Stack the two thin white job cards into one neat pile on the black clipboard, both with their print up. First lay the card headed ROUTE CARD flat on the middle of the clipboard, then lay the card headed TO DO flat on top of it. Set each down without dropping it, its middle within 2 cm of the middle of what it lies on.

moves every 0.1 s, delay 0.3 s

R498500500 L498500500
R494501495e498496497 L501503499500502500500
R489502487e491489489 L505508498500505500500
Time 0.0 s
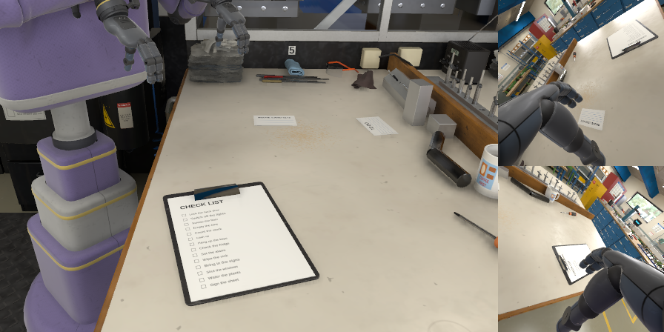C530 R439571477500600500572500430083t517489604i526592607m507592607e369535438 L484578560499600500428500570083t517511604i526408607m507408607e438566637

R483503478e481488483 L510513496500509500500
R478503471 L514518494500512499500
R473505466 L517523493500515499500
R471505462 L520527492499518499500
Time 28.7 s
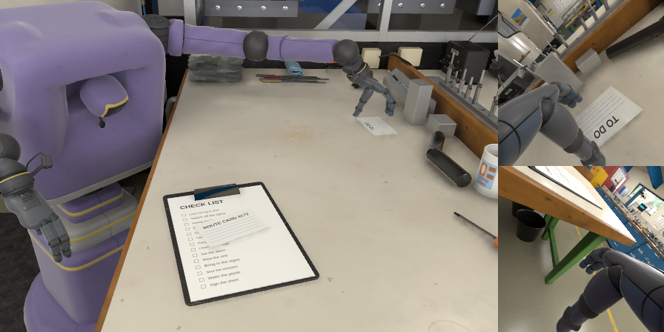C530 R398643420500600500572500430083t517489604i526592607m507592607e306595417 L591622544502600500401502486083t517512604i526408607m507408607e503583584

L500504500
L499504500
L498504500
L498504499
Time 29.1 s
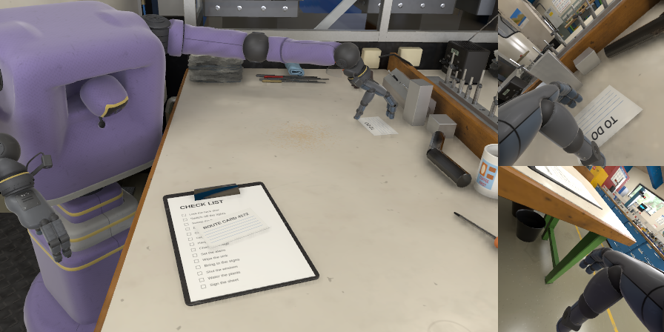C530 R398643420500600500572500430083t517489604i526592607m507592607e306595417 L592624543502600500401502487083t517512604i526408607m507408607e503584583

L498504499
L498503500
L498503501
L497504501
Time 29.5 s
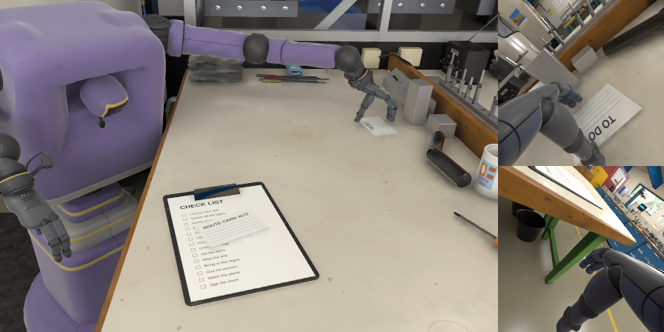C530 R398643420500600500572500430083t517489604i526592607m507592607e306595417 L592626543502600500401502487083t517512604i526408607m507408607e503585582

L497504500
L497503501
L497504501
L497499500t500499500
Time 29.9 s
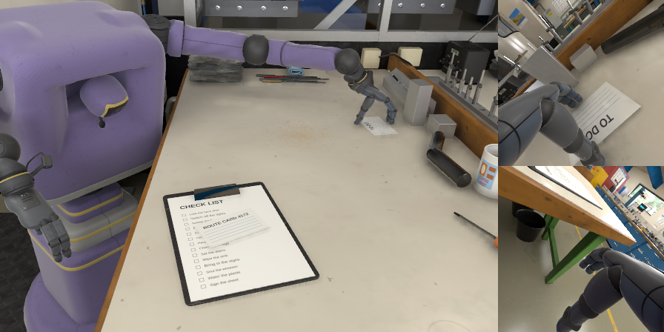C530 R398643420500600500572500430083t517489604i526592607m507592607e306595417 L592628543502600500401502487083t517512604i526408607m507408607e503585582

hold
hold
hold
hold
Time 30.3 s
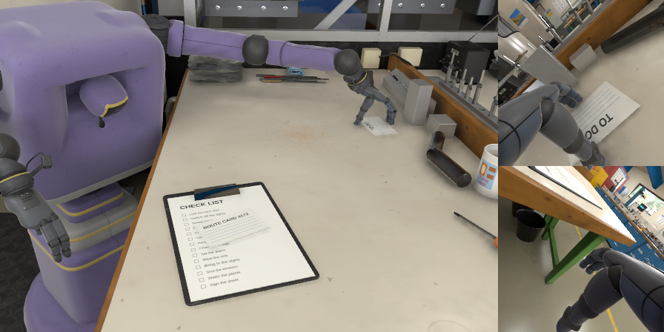C530 R398643420500600500572500430083t517489604i526592607m507592607e306595417 L592628543502600500401502487083t517511604i526408606m507408606e503585582

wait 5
L499499500t500482502i500512500m500512500
L500499499
Lt500484501i500512500m500512500
Lt500497500i500512500m500512500
Lt500495500i500503500m500502500
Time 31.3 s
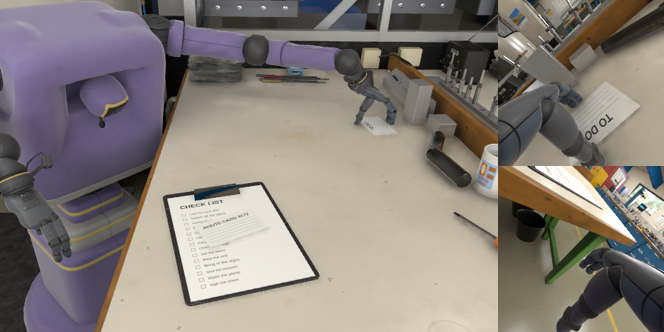C530 R398642420500600500572500430083t517489604i526592607m507592607e306595417 L592628543502600500401502487083t517508604i526410607m507410607e503585582

Lt500490500i500505500m500503500
Lt501487500i500506500m500502500
Lt501488500m500503500
hold
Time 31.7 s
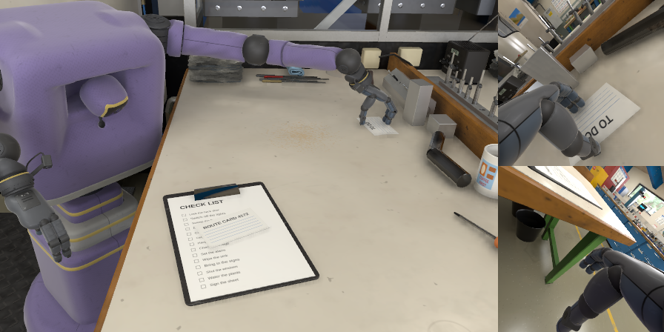C530 R398643420500600500572500430083t517489604i526592607m507592607e306595417 L593627543502600500401502487059t516498605i526423607m507423607e503585581

hold
hold
hold
L497502500501500499500
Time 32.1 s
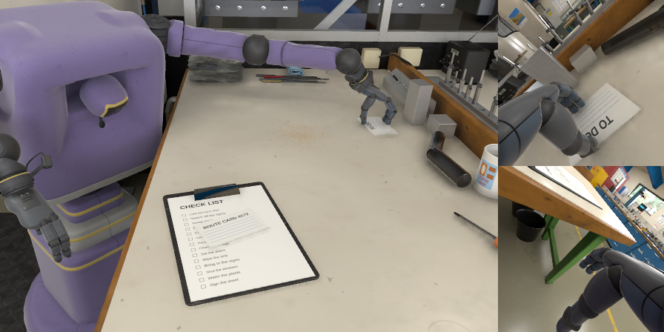C530 R398643420500600500572500430083t517489604i526592607m507592607e306595417 L593627543502600500401502487055t516494605i526423607m507423607e503585581

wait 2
L496494499
L494486496500501500500
L492474493500503500500
L489467490500504499500
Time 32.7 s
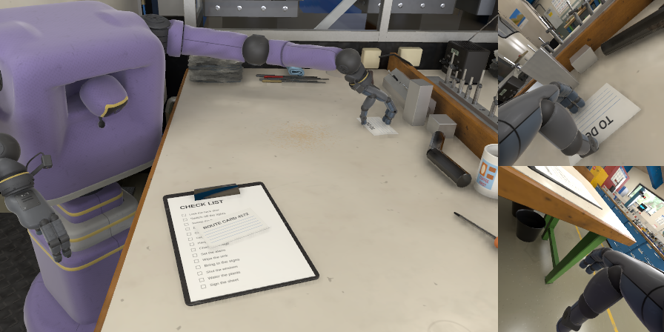C530 R398643420500600500572500430083t517489604i526592607m507592607e306595417 L592627543502600500401502487055t516493605i526423607m507423607e503585581

L482468482500506499500
L475473472500508500500
L469484463500510500500
L466494459500511500500
